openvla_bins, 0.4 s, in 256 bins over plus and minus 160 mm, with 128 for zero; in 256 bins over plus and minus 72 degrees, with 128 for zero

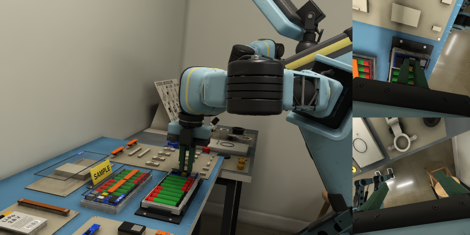R 462 -125 1650, -9 98 18, 40 -13 91, 110. L 26 138 909, -9 98 18, 96 14 -25, 11. Base. Camera 341, 9 -98 -18

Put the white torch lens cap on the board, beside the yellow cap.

128 128 128 128 128 128 255 129 126 128 128 128 128 60 128 128 128
